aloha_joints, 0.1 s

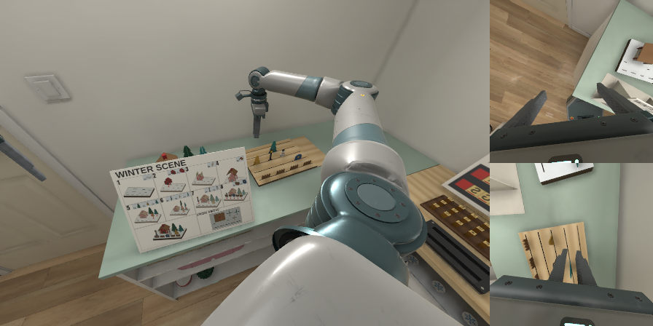R joints 89 77 -88 89 90 -90 -35, 542 -609 156, 0 1 -100, 74 -67 0, 22. L joints 104 27 -90 79 101 -99 58, 683 160 308, 0 1 -100, 9 -100 -1, 128. Torso joints 700. Base. Head -47 44. Camera 111 -62 629, 49 -53 -70, -73 -68 0
[1.821, 0.474, -1.575, 1.383, 1.769, -1.723, 1.012, 1.00, 1.546, 1.337, -1.534, 1.551, 1.568, -1.578, -0.616, 0.17, 0.700, 0.000, 0.000, 0.000, -0.822, 0.769]

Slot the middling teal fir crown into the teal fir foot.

[1.821, 0.474, -1.575, 1.383, 1.769, -1.724, 1.011, 1.00, 1.515, 1.429, -1.544, 1.541, 1.560, -1.535, -0.915, 0.17, 0.700, 0.000, 0.000, 0.000, -0.819, 0.769]
